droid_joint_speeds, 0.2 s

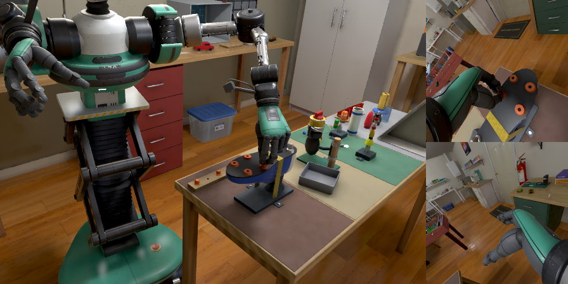R joints 62 64 -35 133 -141 78 -60, 527 -188 409, 63 56 -54, 70 -72 6, 96, tips 15 -12 123, 21 106 124, 4 106 125, -13 107 122, -28 104 102. L joints 119 63 -124 101 84 -41 23, 560 272 173, -1 0 -100, -95 31 1, 4, tips 15 -38 123, 23 -56 125, 6 -58 125, -10 -41 61, -22 -40 55. Torso joints 265. Base. Camera 1136 -254 614, -75 47 -46, 51 86 5

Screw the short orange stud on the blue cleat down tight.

[-0.01, 0.00, -0.01, -0.01, -0.01, -0.01, 0.00, 0.00, 0.000, 0.000, 0.000, 0.000, 0.000, 0.000, 0.000, 0.000, 0.000, 0.000, 0.000, 0.000, 0.000, 0.000, 0.000, -0.65, 0.02, 0.74, -0.56, 1.48, -0.23, -2.72, 1.00, 0.000, 0.000, 0.000, 0.000, 0.000, 0.000, 0.000, 0.000, 0.000, 0.000, 0.000, 0.000, 0.000, 0.000, 0.000, 0.003, 0.000, 0.000, 0.00]
